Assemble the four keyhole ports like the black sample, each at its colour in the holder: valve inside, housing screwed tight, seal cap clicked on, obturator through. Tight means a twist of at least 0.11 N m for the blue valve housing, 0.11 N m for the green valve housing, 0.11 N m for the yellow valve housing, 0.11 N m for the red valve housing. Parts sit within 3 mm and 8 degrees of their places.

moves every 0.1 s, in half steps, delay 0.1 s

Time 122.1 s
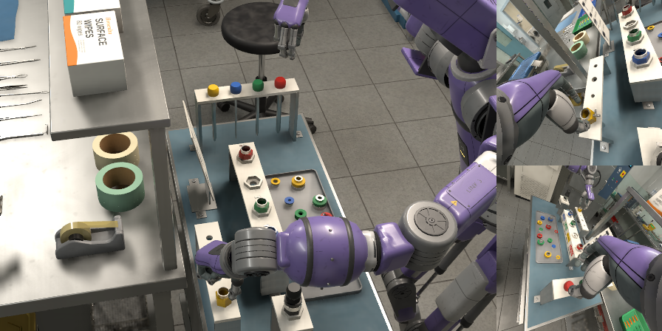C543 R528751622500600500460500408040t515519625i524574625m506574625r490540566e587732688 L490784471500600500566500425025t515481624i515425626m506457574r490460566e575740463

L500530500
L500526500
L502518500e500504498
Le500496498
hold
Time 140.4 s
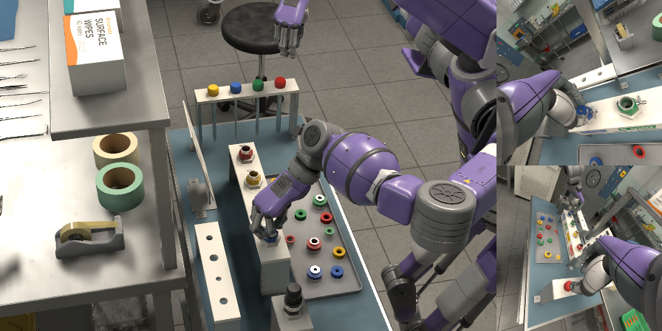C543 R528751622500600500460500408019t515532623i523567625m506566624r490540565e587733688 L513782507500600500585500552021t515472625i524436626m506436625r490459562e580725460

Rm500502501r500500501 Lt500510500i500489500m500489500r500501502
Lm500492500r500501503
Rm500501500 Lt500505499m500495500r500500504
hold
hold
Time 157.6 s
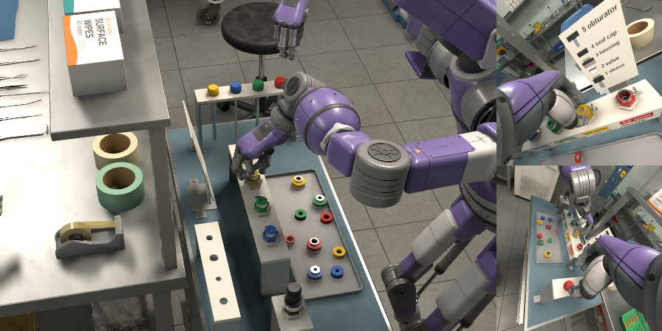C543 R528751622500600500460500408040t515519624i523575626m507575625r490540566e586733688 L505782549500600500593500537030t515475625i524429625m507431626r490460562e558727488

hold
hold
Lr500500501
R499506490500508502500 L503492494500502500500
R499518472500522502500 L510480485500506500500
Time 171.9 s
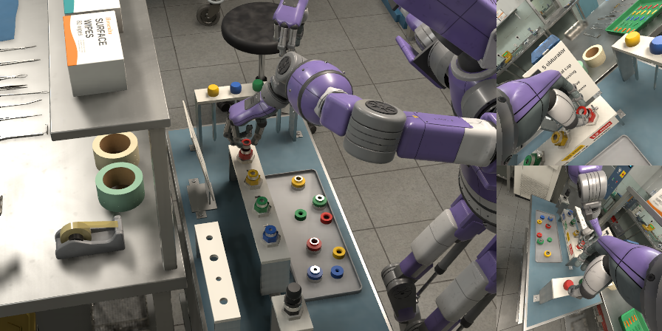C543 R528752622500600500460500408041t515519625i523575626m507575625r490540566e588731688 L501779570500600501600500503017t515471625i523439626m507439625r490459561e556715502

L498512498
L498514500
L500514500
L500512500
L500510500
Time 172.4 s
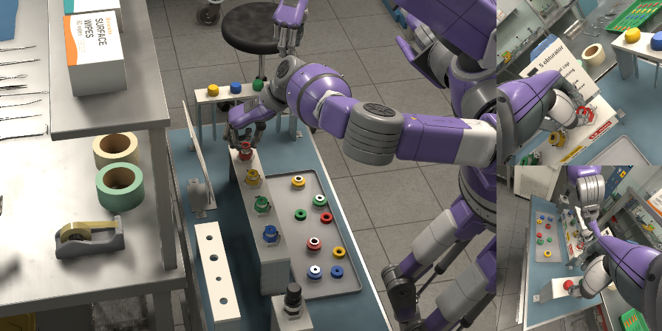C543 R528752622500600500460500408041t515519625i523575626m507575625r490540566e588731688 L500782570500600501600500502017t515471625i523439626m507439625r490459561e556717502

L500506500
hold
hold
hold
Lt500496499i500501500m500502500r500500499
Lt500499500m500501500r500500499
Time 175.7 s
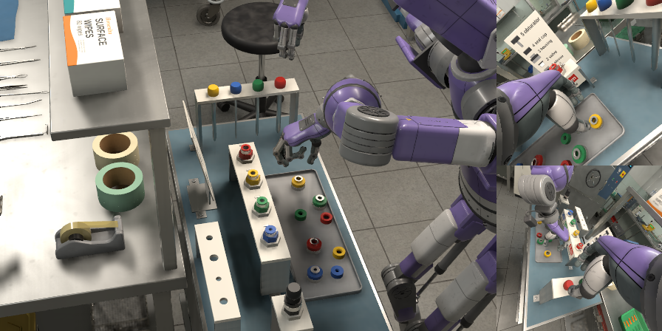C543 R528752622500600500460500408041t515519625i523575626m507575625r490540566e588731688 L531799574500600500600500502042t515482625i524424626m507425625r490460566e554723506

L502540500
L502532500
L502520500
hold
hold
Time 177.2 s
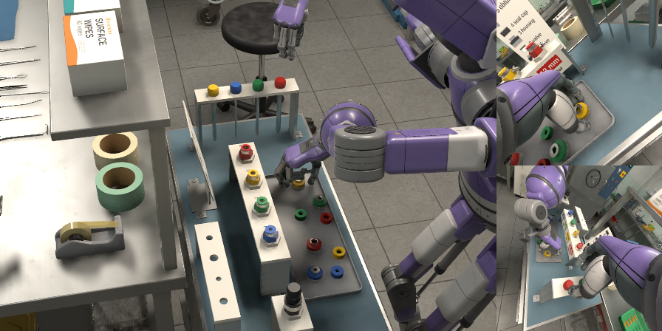C543 R528752622500600500460500408041t515519625i523575626m507575625r490540566e588731688 L532814575500600500600500502041t515481625i524425626m507425625r490460566e552733507

Lt500493500i500506500
Lt500494500i500507500m500505500
Lt500494500i500507500m500505500
Lt500497500i500507500m500505500
Lt500496499i500503499m500501500
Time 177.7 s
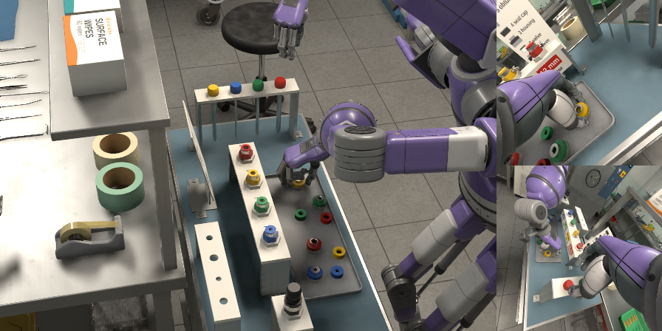C543 R528752622500600500460500408041t515519625i523575626m507575625r490540566e588731688 L532814574500600500600500502027t515475625i524433626m507432626r490460566e552733507

Lt501491498i499504499m499502499r500500499
Lt501486496i499505498m499503498r500500497
Lt502485496i499507498m500505498
L500496500i499508498m500506498r500500497
L500480500t501487497i499509498r500500497
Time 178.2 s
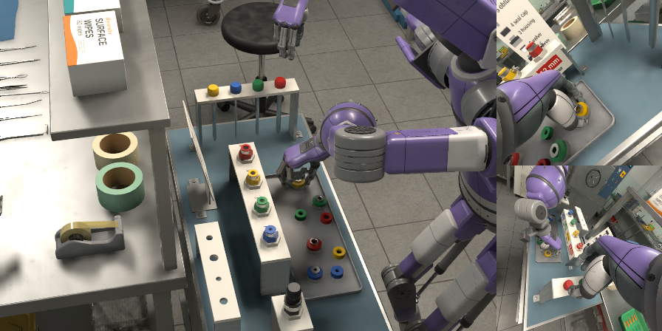C543 R528752622500600500460500408041t515519625i523575626m507575625r490540566e588731688 L532813574500600500600500502025t515473625i524433626m506432625r490460563e552732507

L498460498500496500500
L491438491500482500500r500500497
L482424484500464500500e506454499
L469422474500440500500r500499497e504458514
L459428465500420500500e501472524
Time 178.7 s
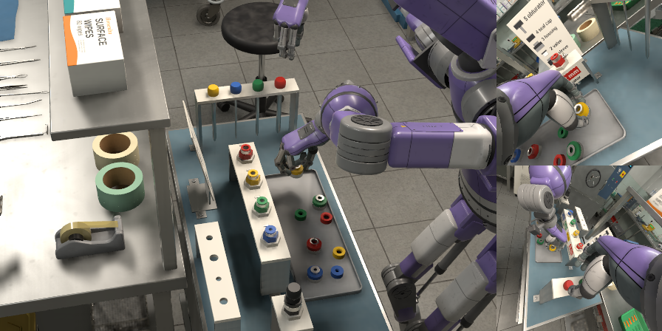C543 R528752622500600500460500408041t515519625i523575626m507575625r490540566e588731688 L528797571500600500596500529025t515473625i524434626m506432625r490459559e553723507

L455442459500410500500e499482528
L450446456498404500500r500499498
L450452454498400500500
L452454456500400500500e492524533
L450452454500398500500e495516537
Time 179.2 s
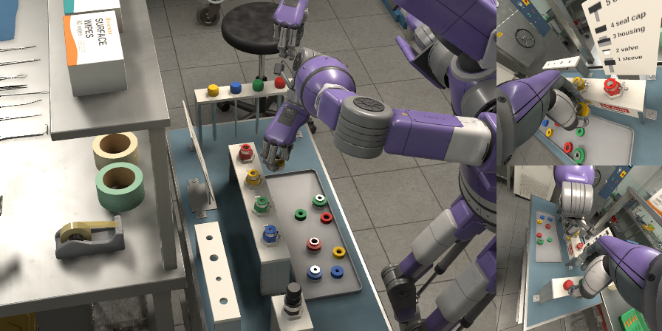C543 R528752622500600500460500408041t515519625i523575626m507575625r490540566e588731688 L515782559500600501539500592025t515473625i524434626m506432625r490458556e553723514

L452458454498402500500e502486548
L454464457498408500500e506466564
L459476465498420500500e510476565
L473496477500450502500e503498542
L487514490500478502500
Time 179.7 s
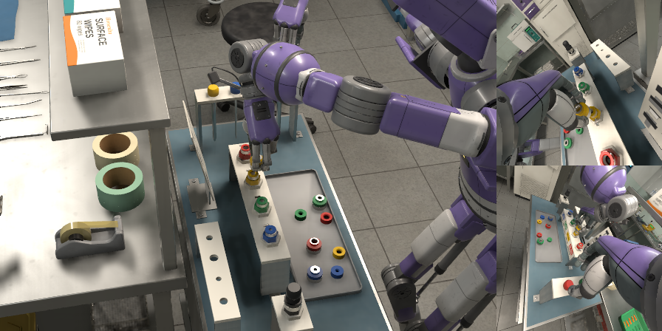C543 R528752622500600500460500408041t515519625i523575626m507575625r490540566e588732688 L505775550501600500466500594025t515473625i524434626m506432625r490458556e554720528

L495516495
hold
hold
hold
L500504500
L498510500
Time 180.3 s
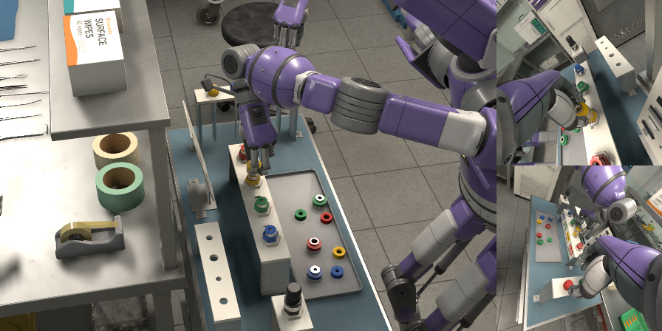C543 R528752622500600500460500408041t515519625i523575626m507575625r490540566e588731688 L505778549500600500464500593025t515473625i524434626m506432625r490458556e553721528

L498512500
L498512500
L500510500
L500508500
hold
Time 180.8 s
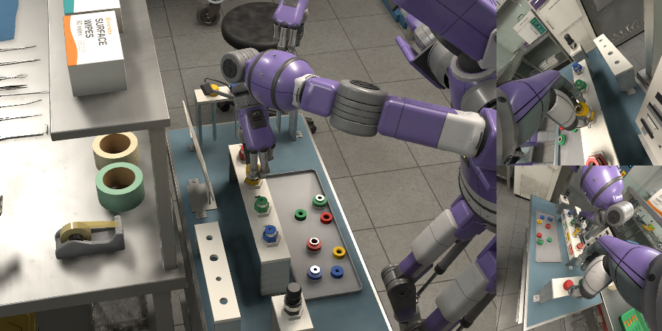C543 R528752622500600500460500408041t515519625i523575626m507575625r490540566e588732688 L504781549500600500464500593025t515473625i524434626m506432625r490458556e553723528

hold
L500502500500526500500e497508472
L502502500500556500500e493512444
L500502500500582500500e497508426
L500502500500600500500e504482421
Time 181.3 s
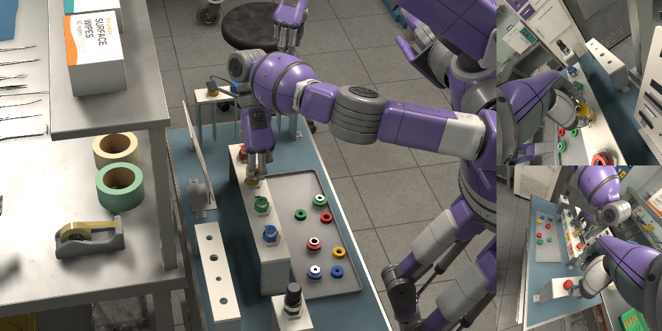C543 R528752622500600500460500408041t515519625i523575626m507575625r490540566e588732688 L504781549500600500489500599025t515473625i524434626m506433625r490458556e552724519

L500502502500612500500
L500502500500612500500e519464413
L500502500502612500500e522484405
L502502500502610498500
L502502500500608498500
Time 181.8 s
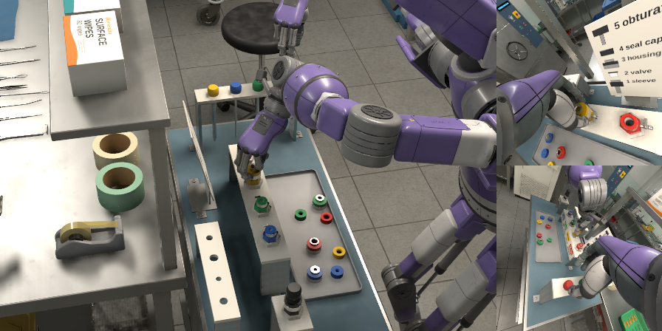C543 R528752622500600500460500408041t515519625i523575626m507575625r490540566e588731688 L504781549500600500578500563025t515473625i524434626m506432625r490458556e557719496

L500500500500612500500e537504409
L500502500502608500500
L502502500502610500500
L500500500502602500500
L500500500502588500500e518520468
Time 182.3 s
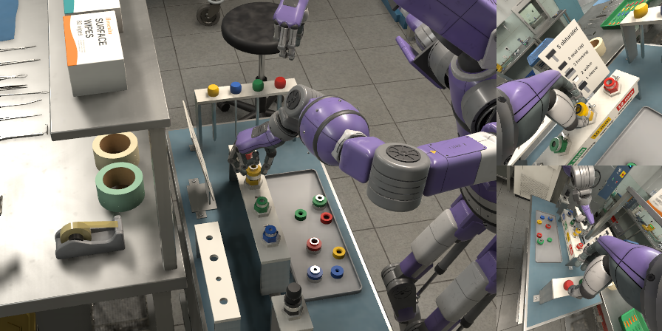C543 R528752622500600500460500408041t515519625i523575626m507575625r490540566e588731688 L505781549500600499595500467025t515473625i524434626m506432625r490458556e566723475

L500502500500584500500
L498500500500586500500
L498500500500586500500e487562508
L498500500500594500500t502487496i498509497r500499499e475580527
R500500500 L500502498500604500500
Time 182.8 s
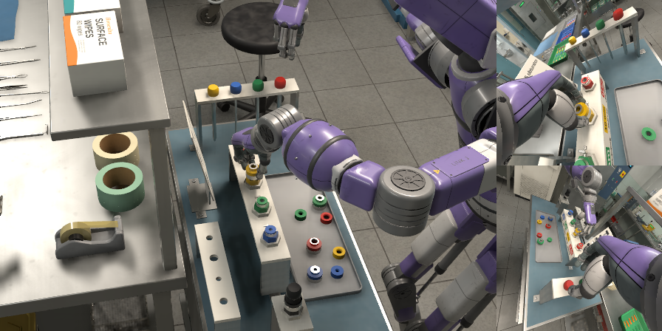C543 R528752622500600500460500408041t515519625i523575626m507575625r490540566e588731688 L505781549500600500544500410025t515473625i524434626m506433625r490458556e565736476

L500502500500612500500
L500500500500612500500
L500500500498610500500e452486619
L500500500498608500500
L498500502498594500500
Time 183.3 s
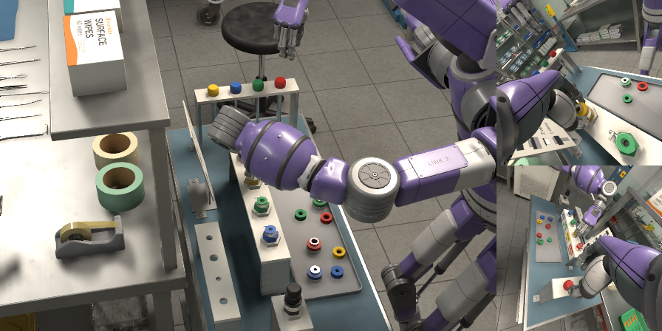C543 R528752622500600500460500408041t515519625i523575626m507575625r490540566e588731688 L504781549499600501449501414025t516474624i524434626m506433625r490457555e553738502

L500502502496572500500
L502500500496552500500t499486497m501504499
L502498500496526500500
hold
L500500498496502500500
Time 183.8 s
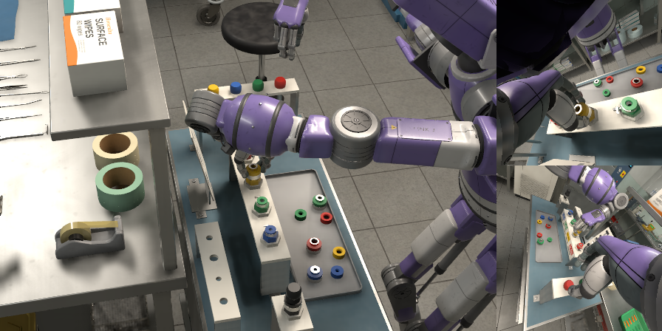C543 R528752622500600500460500408041t515519625i523575626m507575625r490540566e588732688 L505781549500600502415500447025t516474624i524434625m507433625r490457555e551735523

hold
hold
Lt500492498i499505499m500503499
Lt500499500i500501500m500501500
Lt500501500i500499500m500499500
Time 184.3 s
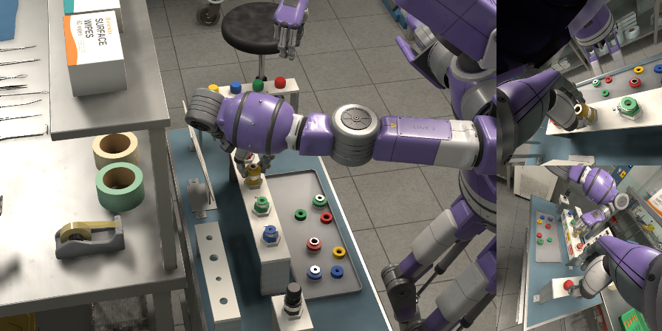C543 R528752622500600500460500408041t515519625i523575626m507575625r490540566e588732688 L505781549500600500415500448026t515474625i524434626m507432625r490457555e551735524

Lt500501500i500499500m500498500
Lt500502500i500498500m500497500
Lt500502500i500497500m500497500
Lt500507500i500491500m500493500r500501503
Lt500505500i500493500m500495500r500503506
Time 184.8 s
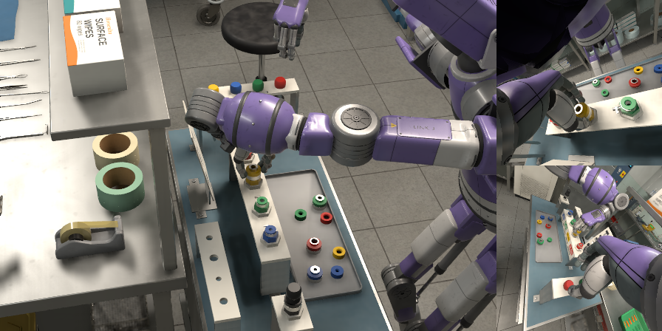C543 R528752622500600500460500408041t515519625i523575626m507575625r490540566e588732688 L505781549500600500415500448035t515478625i524429626m507428626r490457556e551735524

Lr500503507
Lr500502506
Lm499500500r500500505
hold
L500492500
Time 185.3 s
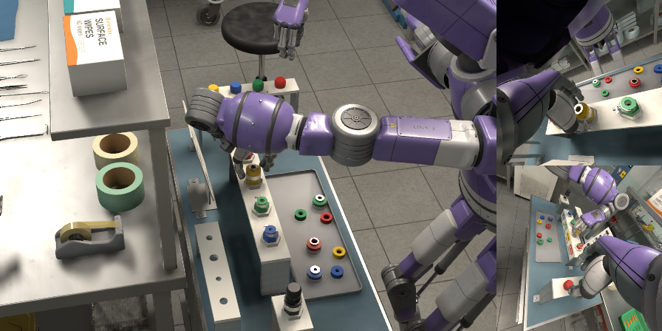C543 R528752622500600500460500408041t515519625i523575626m507575625r490540566e588732688 L505781549500600500415500448042t515482625i524424626m506425626r490460565e551735524

L502472498500496500500r500500501
L505464491500490500500e500478452
L514478480500478500500
L519494473500468498500
L522500469502464498500
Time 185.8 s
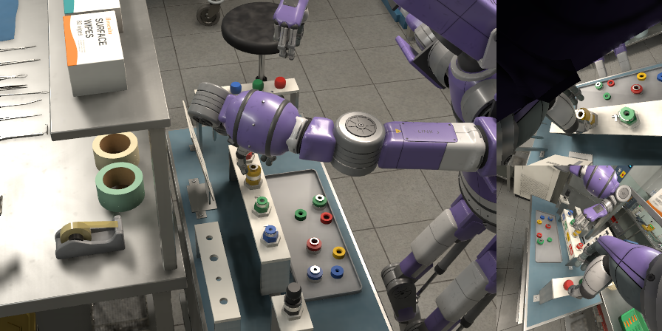C543 R528752622500600500460500408041t515519625i523575626m507575625r490540566e588732688 L507776546500600499423499436042t515482625i524424626m506425626r490460566e552733507

L523500471502464500500
L523502471502464500500
L531510456502446500500e548510383
L545520438502424500500e577512353
L555528425502408500500e604512346
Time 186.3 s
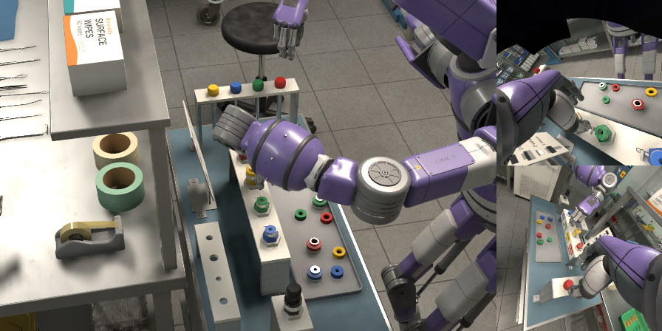C543 R528752622500600500460500408041t515519625i523575626m507575625r490540566e588731688 L515778535499600499461499408042t515482625i524424626m506425626r490460566e564736477

L561532420502402500500e624510360
L562534418502398500500e638504378
L563534420502398500500
L555536427502408500500
L547544438502420498500
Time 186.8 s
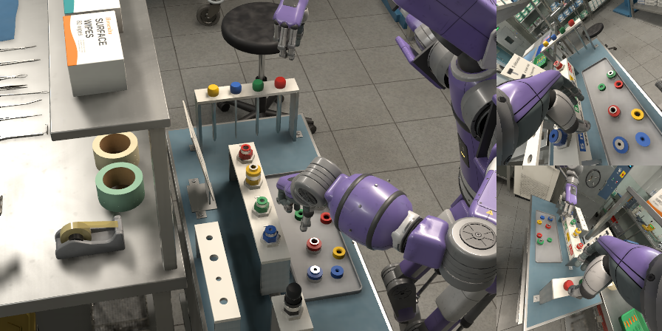C543 R528752622500600500460500408041t515519625i523575626m507575625r490540566e588732688 L530787514499600500548500412042t515482625i524424626m506425626r490460566e599737447

L537552453502438498500
L526556469500456500500
L517560478500470500500
L510556485500484500500
L505548491500492498500
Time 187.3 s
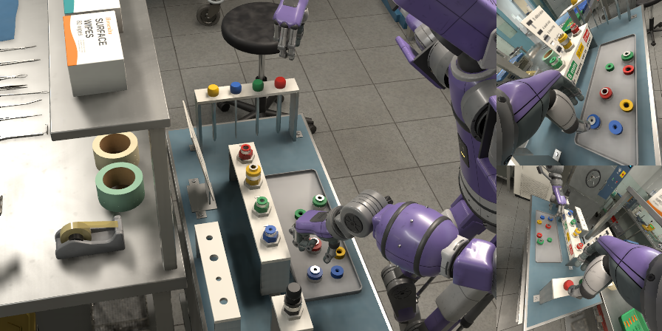C543 R528752622500600500460500408041t515519625i523575626m507575625r490540566e588732688 L537801505499600500577501436042t515482625i524424626m506425626r490460566e612741443

L501542496
L500530500e494502501
L500514500
hold
hold
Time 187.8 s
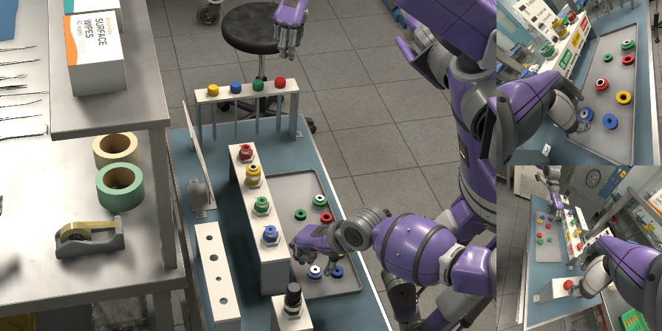C543 R528752622500600500460500408041t515519625i523575626m507575625r490540566e588732688 L537808505500600500578500437042t515482625i524424626m506425626r490460566e611742443

hold
L500514500
L500526500
L500530500
L500526502
L500516500
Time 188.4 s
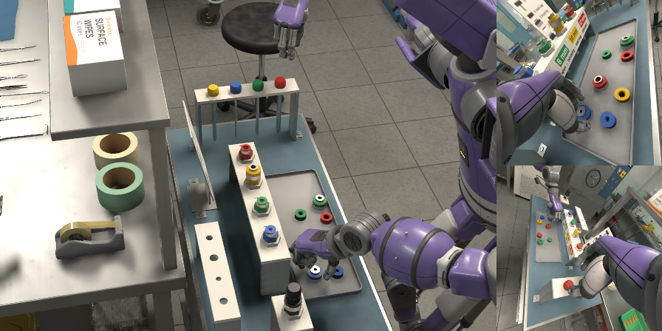C543 R528752622500600500460500408041t515519625i523575626m507575625r490540566e588732688 L537813505500600500578500437042t515482625i524424626m506425626r490460566e610744444

L500504500
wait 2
Lt500496500i500504500m500503500
Lt500494500i500507500m500506500
hold
Lt500495500i500507500m500506500
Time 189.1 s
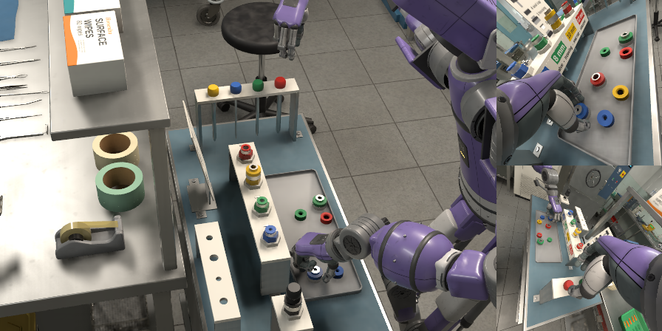C543 R528752622500600500460500408041t515519625i523575626m507575625r490540566e588732688 L537814505500600500578500437034t515478625i524429626m506429626r490460566e610744444

Lt500495500i500507500m500506500
Lt500495500i500507500m500506500
Lt500500499m500500499
Lt500493499i499503499m500502499
Lt501488497i499504498m500504498r500500498
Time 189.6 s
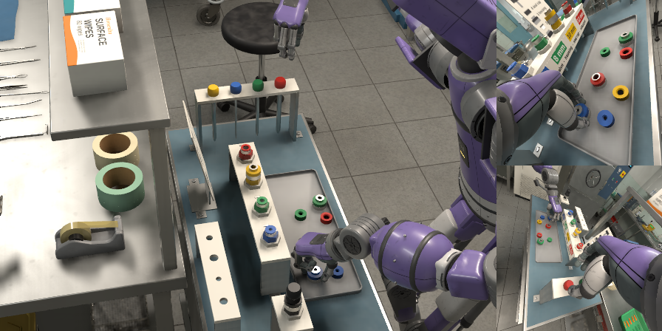C543 R528752622500600500460500408041t515519625i523575626m507575625r490540566e588732688 L537814505500600500578500437028t515477625i525436626m506433626r490460566e610744444

Lt501486497m500505498r500500497
L500496500t501490498
L500476500r500500497
L500452500r500500497
L500430500i499505499
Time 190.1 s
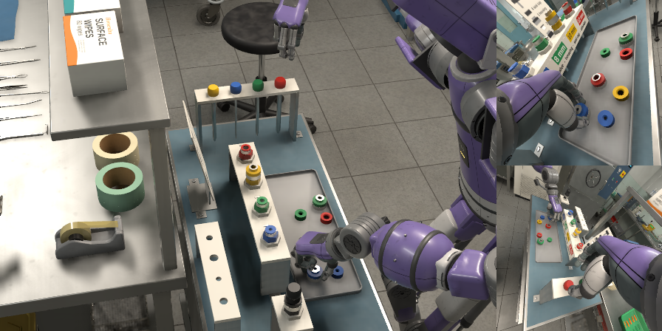C543 R528752622500600500460500408041t515519625i523575626m507575625r490540566e588732688 L537810505500600500578500437026t515475625i524435626m506433625r490460562e611743443

L498416500500496500500r500500497
L494410501500482500500
L488412501500462500500
L480436502500438500500r500499498
L472456503500418500500t501489497i499506498
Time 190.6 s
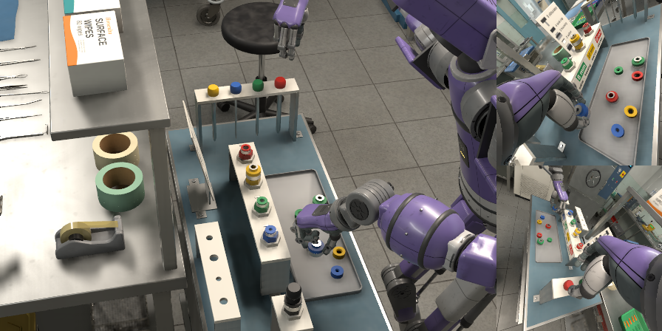C543 R528752622500600500460500408041t515519625i523575626m507575625r490540566e588732688 L536789505500600500589500454026t515475625i524435626m506433625r490460559e611737443

L468468504500404500500t501488497m500506498r500499498
L464474504500394500500t501487497r500499499
L462478505500388500500e386484552
L462480505500388500500r500499499e383474567
L465480506498390500500r500499499e389464578
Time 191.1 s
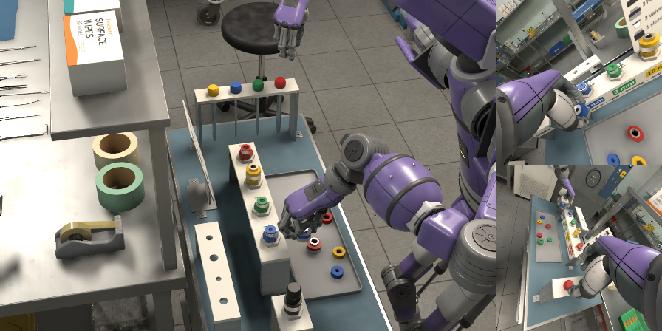C543 R528752622500600500460500408041t515519625i523575626m507575625r490540566e588731688 L527781506500600501590500543025t515474624i524435625m506433625r490458557e587733454

L467480506498390498500e400440589
L464480504498388498500e415418597
L464478504498388498500e430410605
L466484504498390498500e446418603
Re502502500 L468490502498398500500e458434602
